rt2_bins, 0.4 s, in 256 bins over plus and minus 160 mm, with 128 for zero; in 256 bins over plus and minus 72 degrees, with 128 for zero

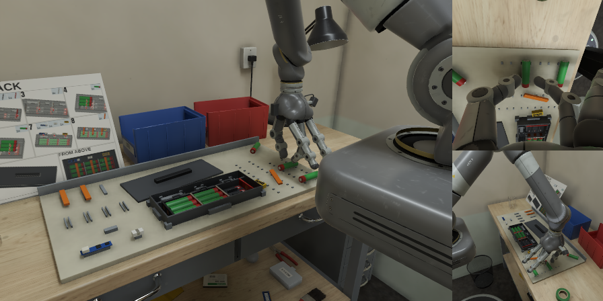R 477 -185 59, -8 1 -100, -99 13 8, 23, tips 0 -24 176, 30 123 158, 0 22 178, -30 124 157. Base. Camera -79 515 436, 71 -59 -39, -64 -77 1

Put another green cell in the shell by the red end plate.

0 128 128 121 128 128 128 216 128 128 128 128 128 128 128 128 128 128 128 128 128 128 128
